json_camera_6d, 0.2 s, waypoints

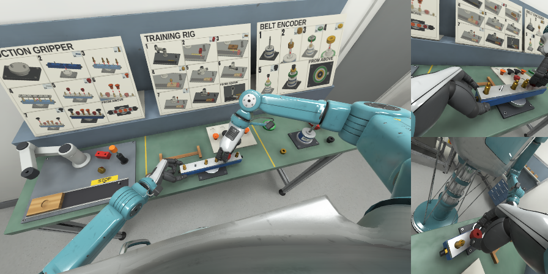R 85 70 603, 1 58 81, -69 59 -42, 19, tips 14 30 124, 22 64 125, 4 64 124. L -86 130 608, 76 20 61, 25 78 -57, 17, tips 15 -26 124, 14 -69 125, 6 -45 63. Base. Head -14 54. Camera 616, 0 -58 -81
{"right": {"position": [0.085, 0.070, 0.603], "rotation": [0.726, 0.558, -0.402, -0.687, 0.594, -0.418], "gripper": 0.019, "thumb": [0.014, 0.030, 0.124], "index": [0.022, 0.064, 0.125], "middle": [0.004, 0.064, 0.124]}, "left": {"position": [-0.086, 0.130, 0.608], "rotation": [0.595, -0.588, -0.548, 0.252, 0.784, -0.568], "gripper": 0.017, "thumb": [0.015, -0.026, 0.124], "index": [0.014, -0.069, 0.125], "middle": [0.006, -0.045, 0.063]}, "base": [0.000, 0.000, 0.000], "head": [-0.250, 0.950]}

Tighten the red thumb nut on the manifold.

{"right": {"position": [0.085, 0.071, 0.602], "rotation": [-0.001, 0.817, -0.577, -1.000, 0.001, 0.002], "gripper": 0.005, "thumb": [0.018, 0.044, 0.120], "index": [0.021, 0.054, 0.122], "middle": [0.004, 0.060, 0.123]}, "left": {"position": [-0.087, 0.130, 0.607], "rotation": [0.595, -0.589, -0.547, 0.252, 0.783, -0.568], "gripper": 0.002, "thumb": [0.018, -0.061, 0.110], "index": [0.021, -0.033, 0.109], "middle": [0.006, -0.045, 0.063]}, "base": [-0.001, 0.000, 0.001], "head": [-0.259, 0.945]}
